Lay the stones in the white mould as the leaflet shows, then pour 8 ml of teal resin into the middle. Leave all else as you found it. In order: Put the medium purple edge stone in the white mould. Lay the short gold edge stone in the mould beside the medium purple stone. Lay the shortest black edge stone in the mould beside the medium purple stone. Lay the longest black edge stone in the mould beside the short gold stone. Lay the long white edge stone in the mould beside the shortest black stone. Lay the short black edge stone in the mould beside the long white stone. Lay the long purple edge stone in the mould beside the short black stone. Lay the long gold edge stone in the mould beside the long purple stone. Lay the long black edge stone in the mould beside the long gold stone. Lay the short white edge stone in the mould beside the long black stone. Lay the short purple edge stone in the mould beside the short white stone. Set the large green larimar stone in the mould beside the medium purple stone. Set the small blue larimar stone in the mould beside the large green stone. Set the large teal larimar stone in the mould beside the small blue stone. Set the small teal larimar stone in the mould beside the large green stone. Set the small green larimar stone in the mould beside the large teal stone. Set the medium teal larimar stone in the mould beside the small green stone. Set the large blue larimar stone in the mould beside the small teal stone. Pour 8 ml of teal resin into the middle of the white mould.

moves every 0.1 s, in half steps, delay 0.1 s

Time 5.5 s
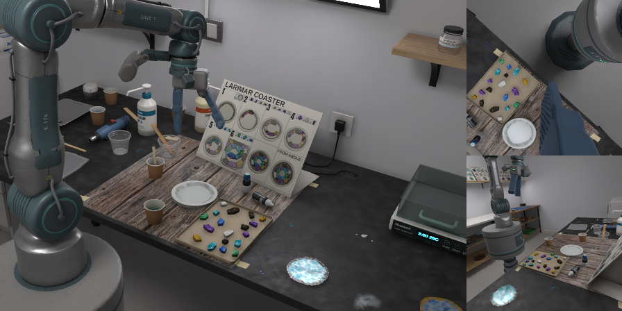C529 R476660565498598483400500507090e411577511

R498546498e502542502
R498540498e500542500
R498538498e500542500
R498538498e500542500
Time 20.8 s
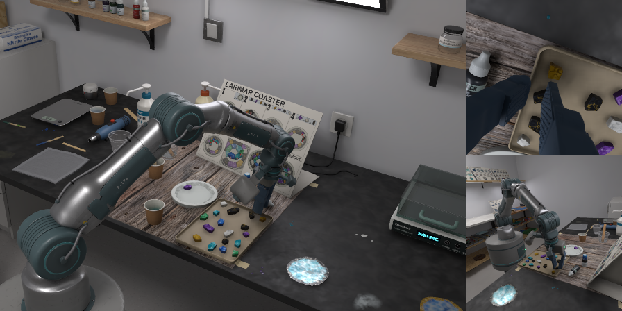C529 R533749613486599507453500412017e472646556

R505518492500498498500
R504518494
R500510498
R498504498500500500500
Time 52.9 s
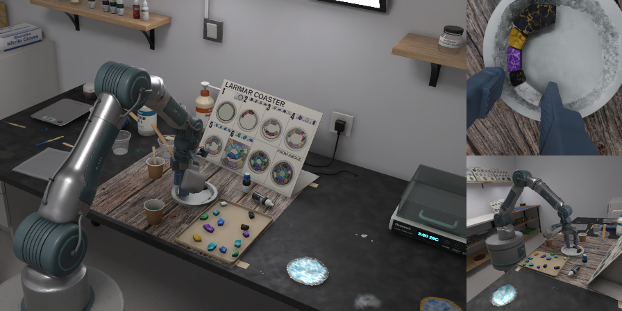C529 R473754641497600508534509407046e439632569

R502474496
R511474487498506498500
R524482476494512498483
R542488461490520497500
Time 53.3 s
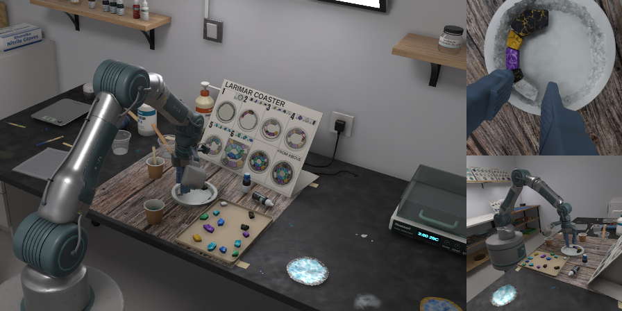C529 R475750639498600507532507405031e439630567

R555488448486528495500
R568488435482534497500
R577490427478538497500
R581494422476540498500
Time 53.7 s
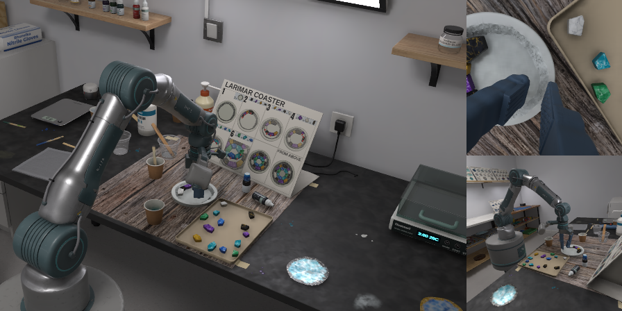C529 R488748627500600496510496401019e443630564

R581496422476540500500
R581498422478540501500
R579502425478540503500
R570504433480534503500
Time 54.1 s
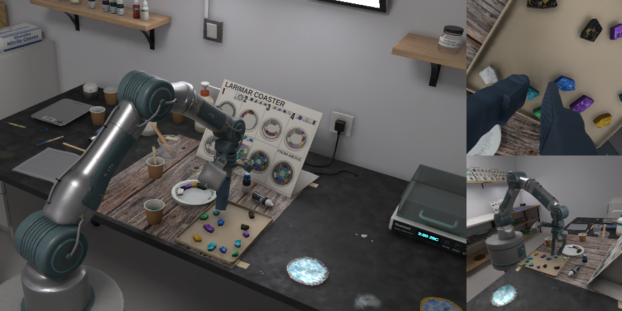C529 R506748610495598480480479404019e454635562

R558506444484528503500
R543504457488522503500
R530504470490516503500
R517504481494510500500
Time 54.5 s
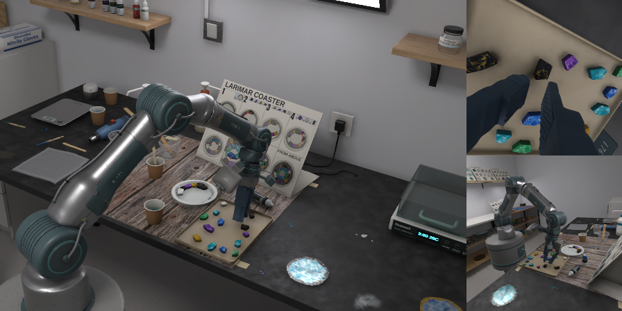C529 R518750599486595471462468413019e464643561

R509502489
R504500494498502500500
hold
hold
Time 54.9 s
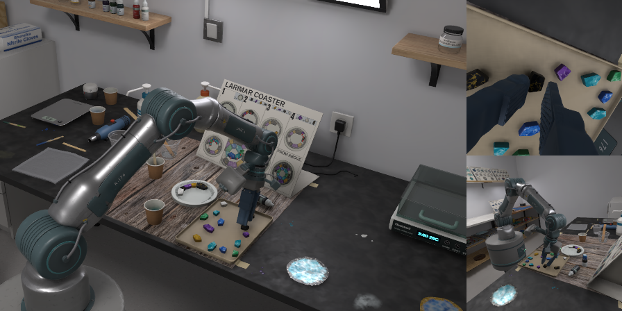C529 R520751597484594469459465416019e467645561

hold
R494504496502500498500
R492512495
R494514494
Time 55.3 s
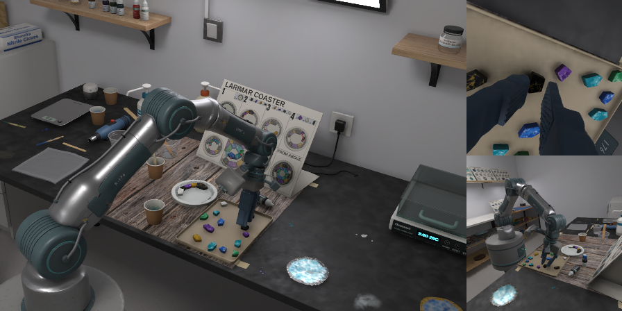C529 R520752597485594470459466416019e467645561

R498514498
R498510498
hold
R498498498
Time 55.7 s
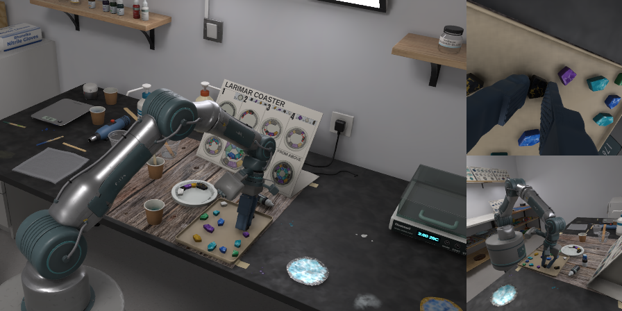C529 R520755596485594470459466416019e468646561

R498498500500502500494
hold
hold
hold
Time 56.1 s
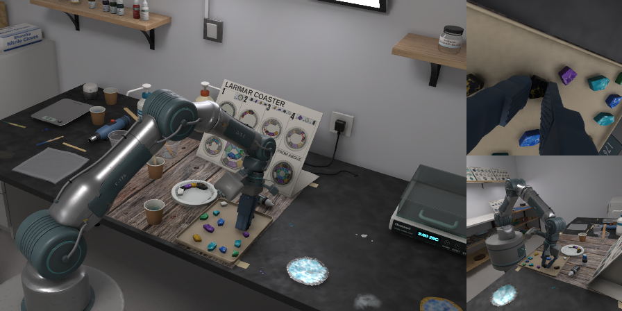C529 R520755597485594470458466416016e468646562

R498494498
R498482498
R498470498
R492472505502512498500
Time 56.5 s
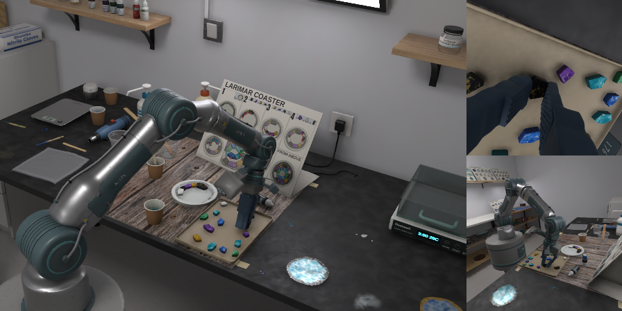C529 R520753597485594470458466416016e468646561

R487484509502526498500
R479492515504544498500
R473492522506558496500
R468490526506572494500
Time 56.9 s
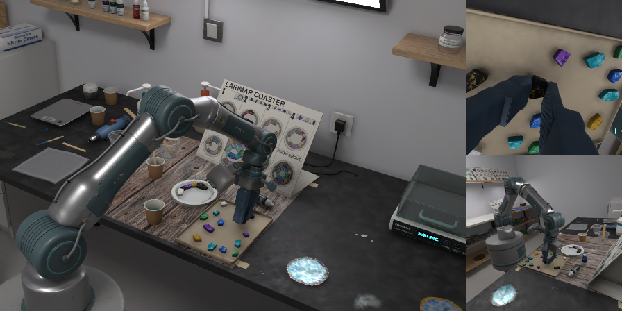C529 R517750599480595476437469429016e467643560

R464490530505580492500
R462492533505584492500
R462492535505586490500
R462494533503586490500
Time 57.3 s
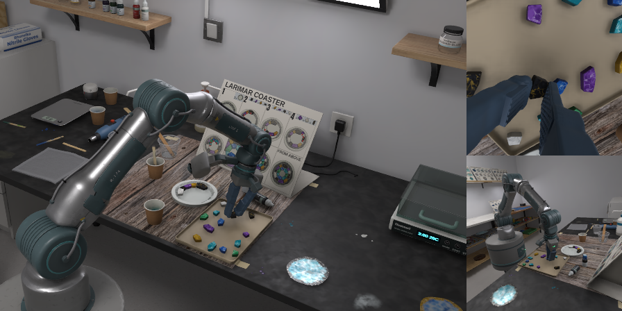C529 R509749606477597493406476477016e463638557

R462494533501584490500
R462496533499584490500
R462496533499584490500
R462496533497584490500
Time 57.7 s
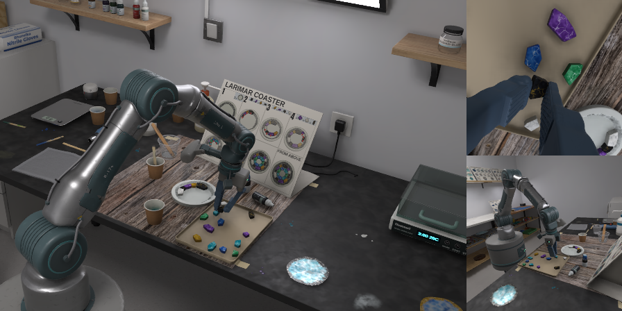C529 R501748614484599505410483540016e456632555

R464496530495584492500
R464498532493584492500
R462498533491586493500
R462500533490586495500
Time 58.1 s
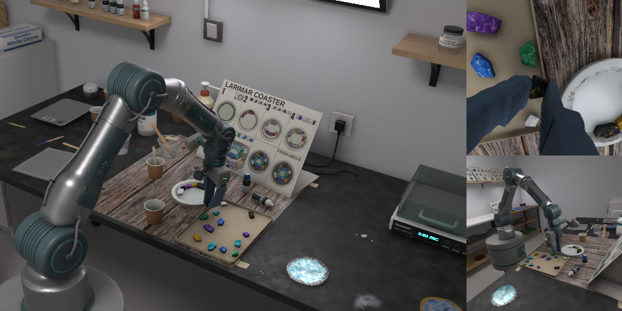C529 R494748621495600508451491587016e449628557

R462500533492584497500
R462500533492582497500
R462500533492584499500
R464502532490584501500
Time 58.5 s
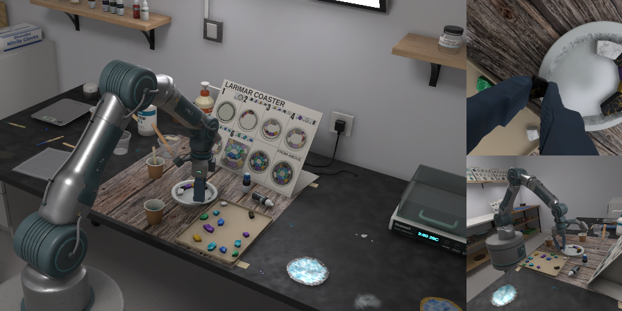C529 R486749629500600502513498599016e444629562

R464504530490582503500
R466504528492574505500
R472502524496564504500
R479504517498548502500
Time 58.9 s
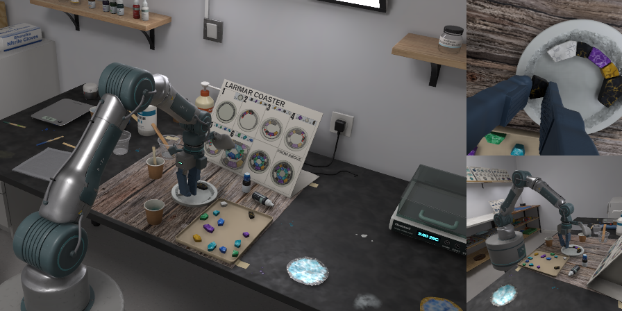C529 R478750636496600496566505575016e442633568

R485502511498534502500
R490502507498520502500
R494500504498512502500
hold
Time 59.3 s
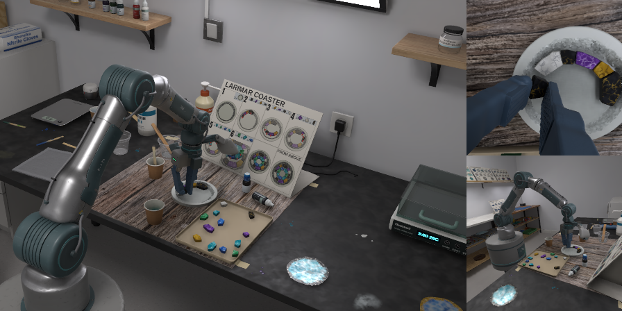C529 R476751638493600496581508558016e441635571

hold
R498498498
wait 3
R500500496500500498500
R500504494500500496500
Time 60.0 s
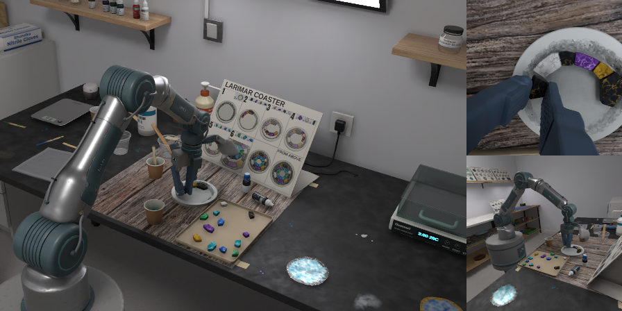C529 R476752638493600496582508557016e442635571

R500506496
R498508498
R498510498
R498510498
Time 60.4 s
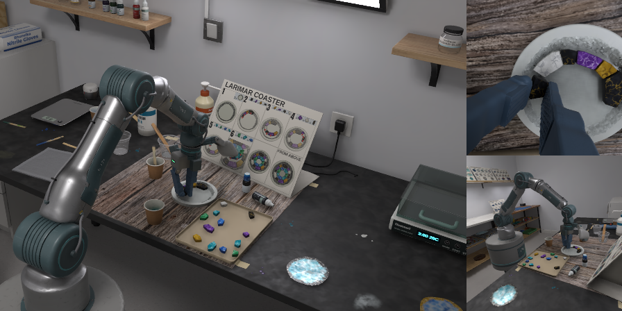C529 R476753638495600496582507557016e441635571

R498504500502500500500
R498500500502500500514
R500498498500500500504
R500496498
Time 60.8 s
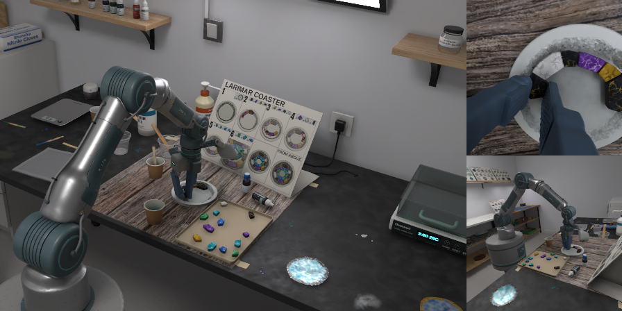C529 R476755638495600496582507557016e442636572

R498486500
R500474496
R507472482504498496500
R517478461505496492500
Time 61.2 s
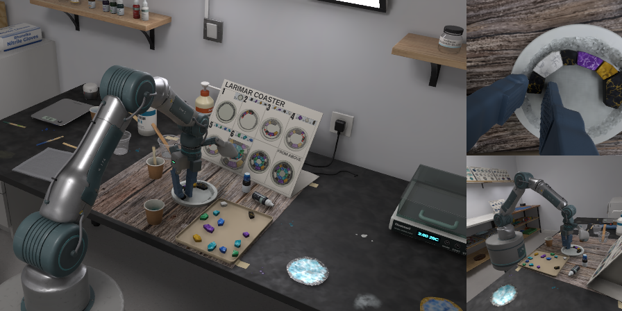C529 R476753638495600496582507557020e441635571

R530484436509494489500
R543486417511492485504
R551488396515490481500
R557492388517488479500
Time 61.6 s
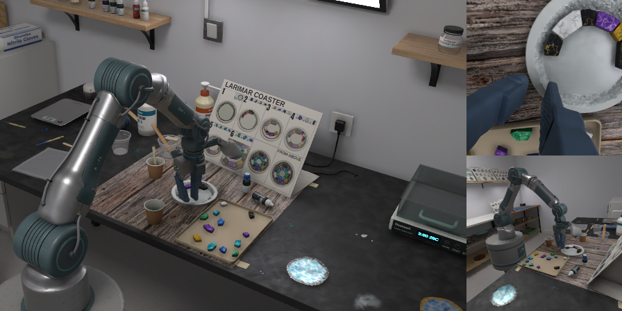C529 R483749625503600503580496560021e440626560

R551496394515488481497
R542502411513490483500
R532506434509494487500
R523506452505496492500
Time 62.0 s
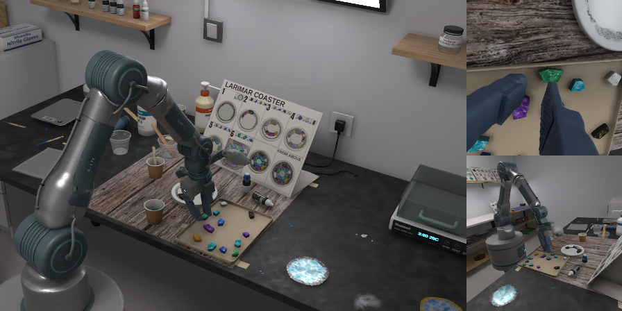C529 R494749603516597516572478565021e440617544

R514506471504496496500
R509504483502498496500
R503500492
hold
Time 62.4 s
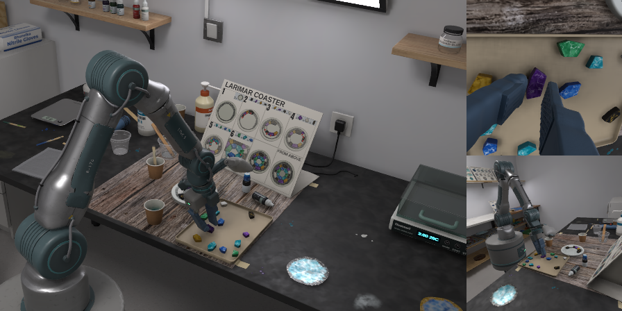C529 R498751596520596520569472566021e441616541

hold
hold
R500506502
R502512504500500502500
R502514502
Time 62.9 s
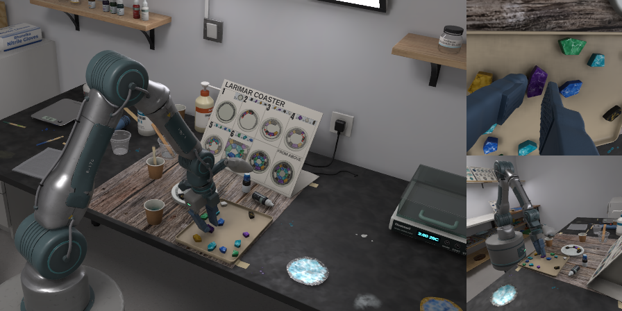C529 R498752596520596519569472566021e442616541

R500514498
R498508498
R498504500
hold
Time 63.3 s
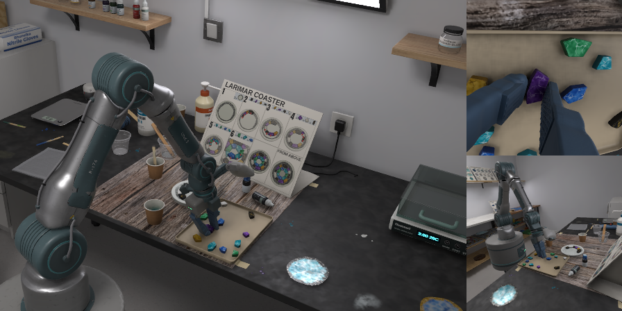C529 R499755596519596519570473566021e444618543

R498498498500500500494
hold
hold
R498498498500500500505
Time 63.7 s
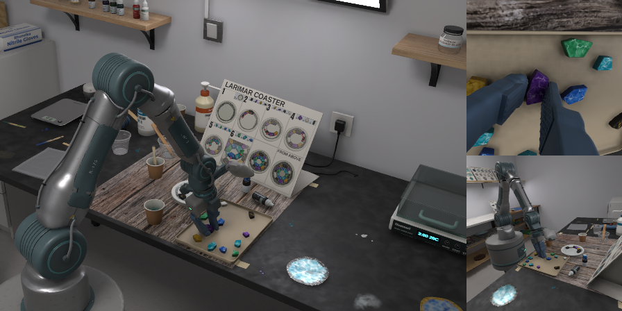C529 R499755596519596519570473566020e444618543

R498494498500500500506
R498482500
R496470502
R491470515496494502500
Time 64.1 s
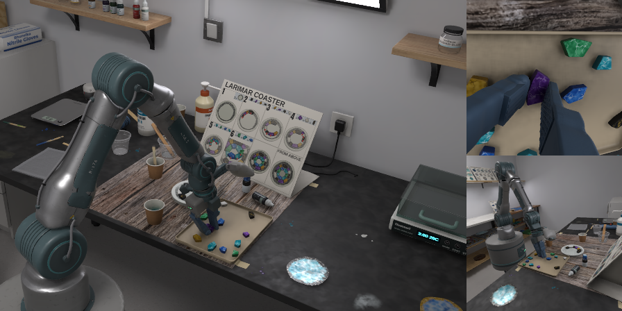C529 R499754596519596519570473566018e443618542

R482478533492488505500
R474486558491480509500
R463490577487474513500
R454492593483468515500
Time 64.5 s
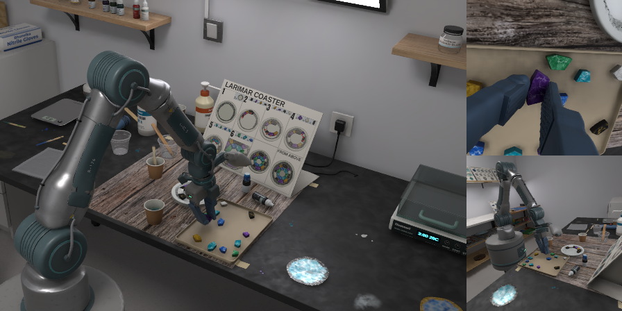C529 R496749603514598516564479573018e441618545

R451498603481464513500
R454504595483466511500
R461506581485470509500
R470506560488478507500
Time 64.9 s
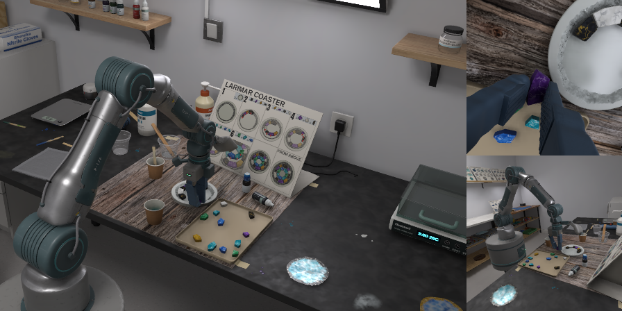C529 R486749625502600502545497589018e442627560

R479508542492486505500
R486506525496492502500
R491504515498494502500
hold
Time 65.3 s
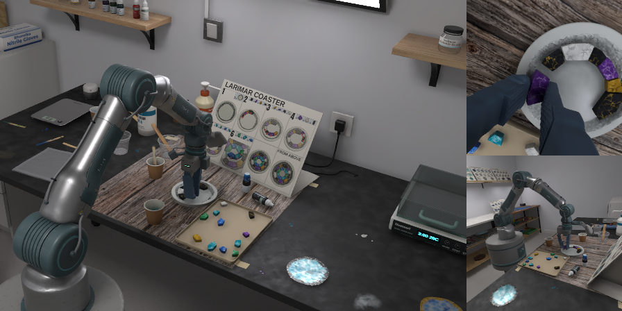C529 R481751635498600495534505594018e442634569

R498500500
hold
hold
R500500498
R500502498502502498500
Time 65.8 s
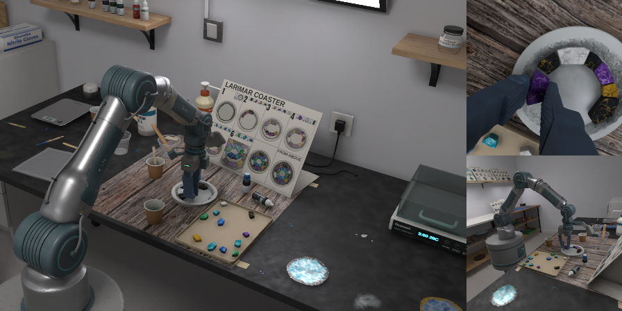C529 R481752636498600495532506595018e442635570

R500504498
R498506500
R498510500
R498508498
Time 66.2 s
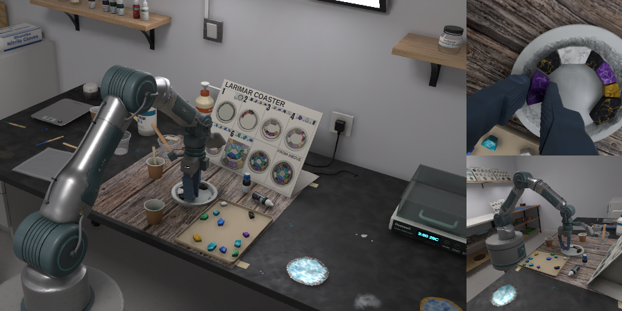C529 R481754636499600495533505594018e443635571

R498504498
R498500498500500500514
R498498498500500500503
hold
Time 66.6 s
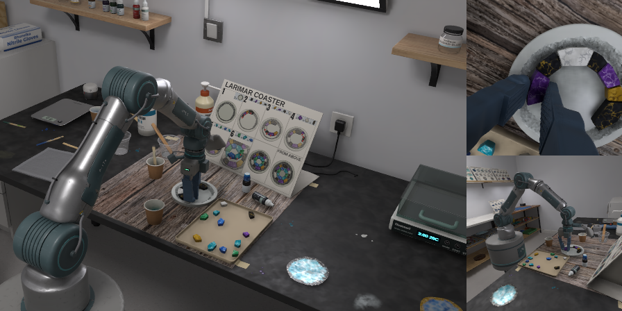C529 R481755636499600495533505594018e443636571

R500484498
R500474496
R499474482502490500500
R500480464506478500511
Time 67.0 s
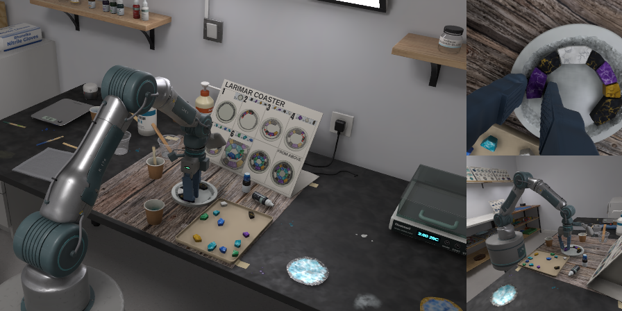C529 R481753636499600495533505594021e442635570

R502482442510466497500
R505482424514454497500
R506486403518444501500
R507488393520438503500
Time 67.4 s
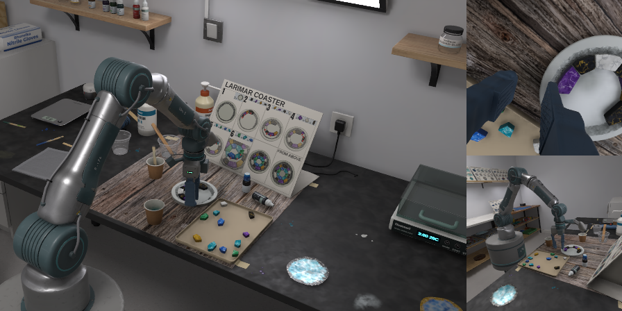C529 R482749624501600503508497600032e441626560

R507492387520434505500
R507494391518434507500
R506500403514440507500
R503502418511450507500
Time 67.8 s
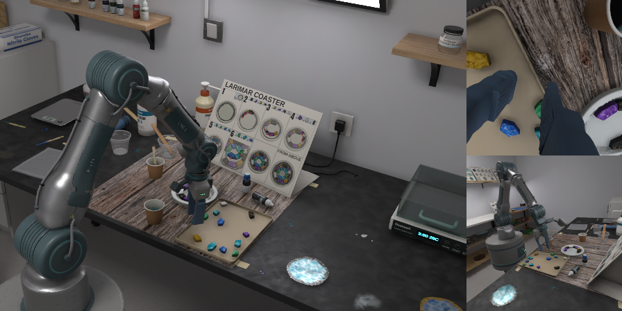C529 R484748600493598517462482590032e441616542

R500504438507462508500
R501504456504472506500
R500504472502482504500
R499504484500490502500
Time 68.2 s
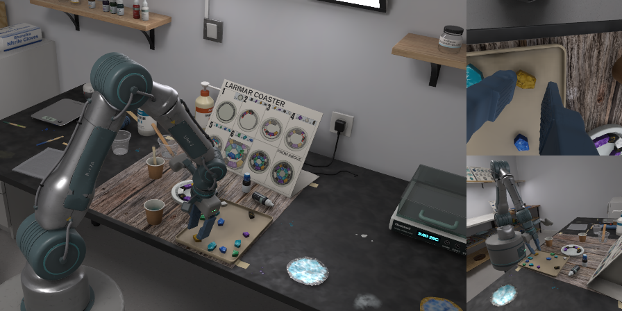C529 R485749586483596521437473573032e445616535

R497502492500496502500
hold
hold
hold
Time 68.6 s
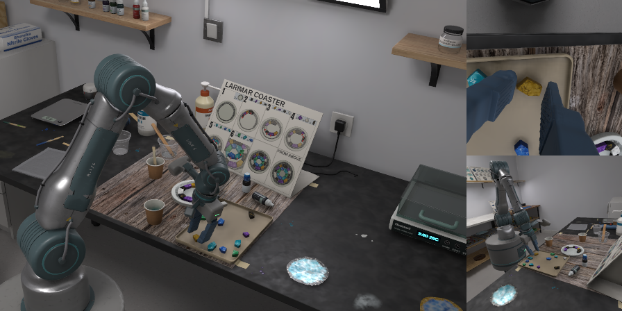C529 R485750584481596521435472570032e446616535

R498504500498502498500
R496512502498504498500
R496514502
R496514500
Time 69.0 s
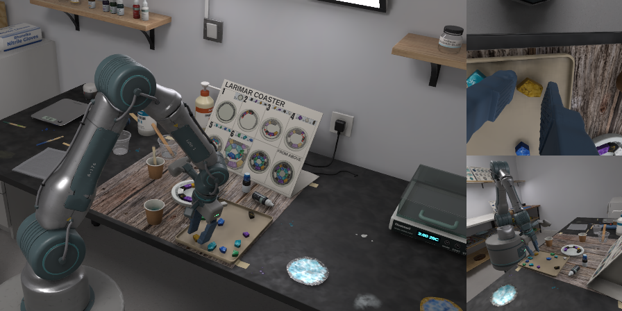C529 R485751584482596520435473571032e447617536

R498510498
R498504498
hold
R498498498500500500495
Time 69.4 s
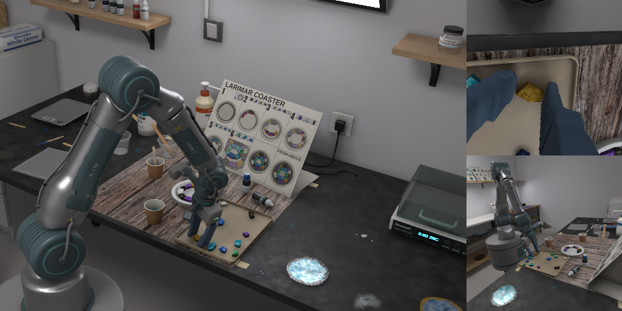C529 R485754585482596520436473572032e448618537

hold
hold
hold
R498494500
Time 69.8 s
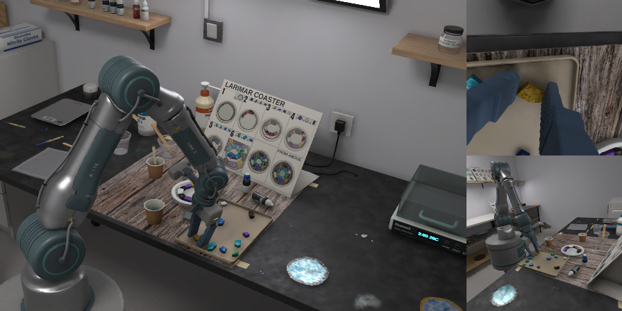C529 R485754585482596520436473572030e448618537

R498482500500500500497
R498470500500502500500
R499472512498512498500
R500482528496526496500
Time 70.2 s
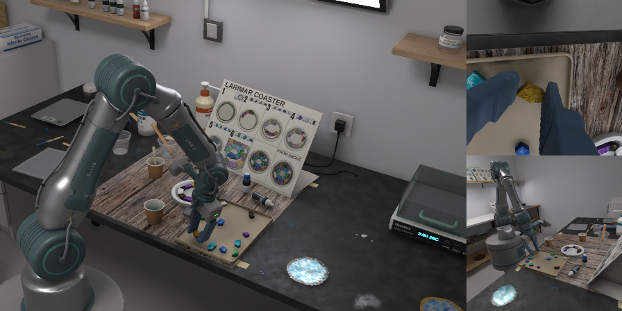C529 R485750585482596520437473573029e446616536

R501488546494542494500
R504490560489554493500
R505490574488566495500
R505492582486574495500
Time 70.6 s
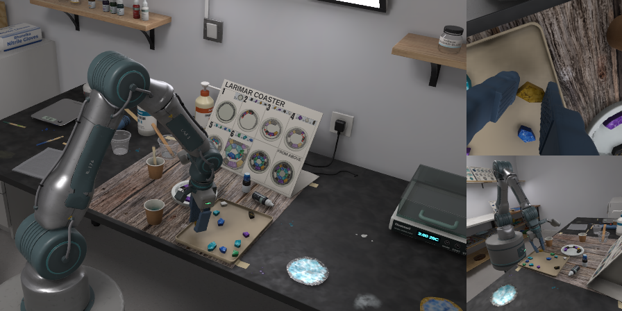C529 R485748596492598518465481592029e442616539

R506494586484578497500
R506498588484580497500
R506502590486582499500
R506504588486582503500
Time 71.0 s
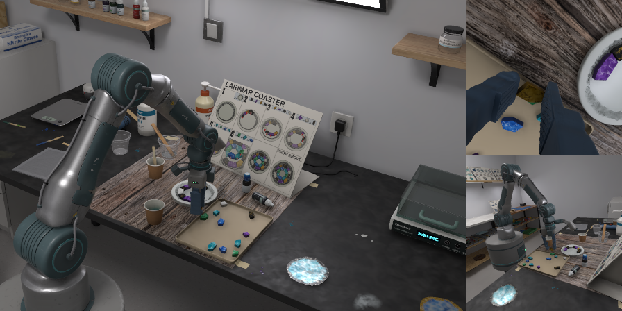C529 R487748616501600506522494597029e442621551

R505504578488572505500
R504506566490560505500
R501506550494546504500
R500506536496534502500
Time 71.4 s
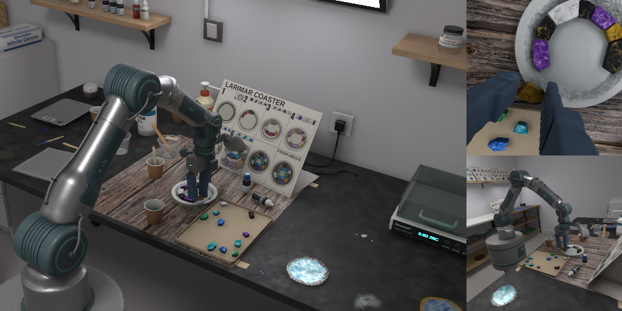C529 R488749632497600497567504574029e445632565

R499504522498522502500
R499502512500512500500
R500500504502504500500
hold
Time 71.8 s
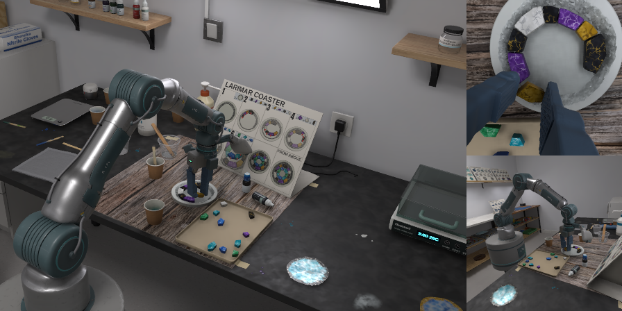C529 R488751636495600496578506563029e447637570

hold
hold
R498500500
R498502502500500498500
R498506502
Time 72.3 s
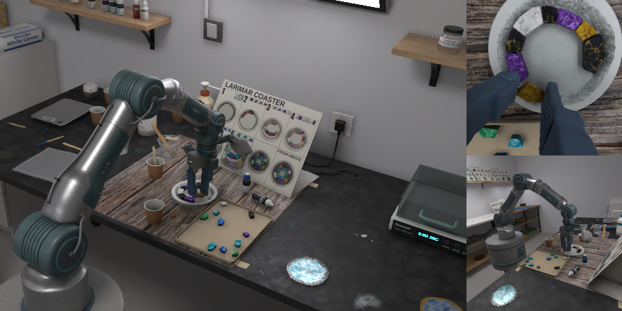C529 R489751637495600497577506563029e447637570

R498508500
R500510498
R498508498
R498504498
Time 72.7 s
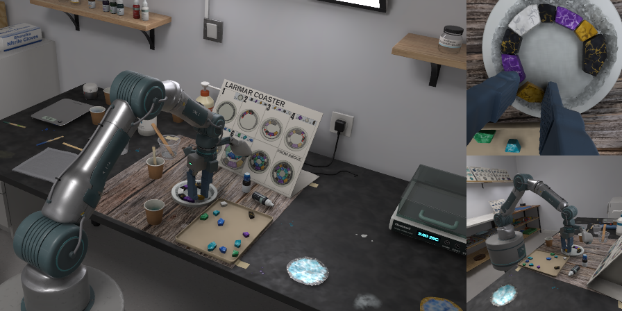C529 R489754637496600496577505563029e448639571

R498502498500500500503
hold
R498496498
R498484498
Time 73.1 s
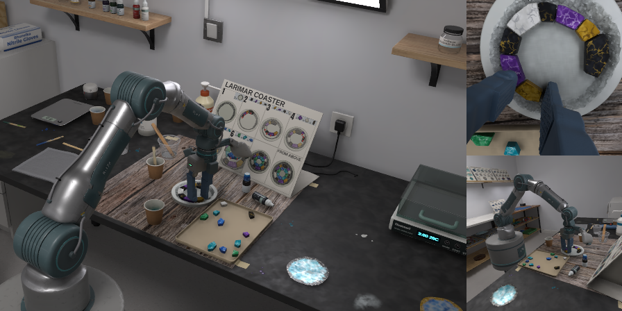C529 R489754637496600496577506563032e448639572

R500474498
R511474491504504496500
R527480482506510494484
R544486471507516491500
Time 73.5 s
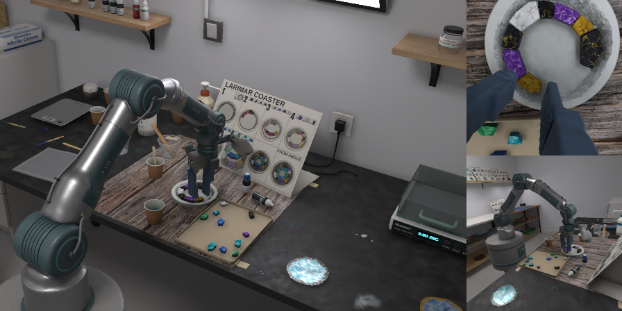C529 R491750636498600498579503561032e447637570

R562488462509522487500
R575490453509526483500
R583492448509530479500
R587496446509530477500
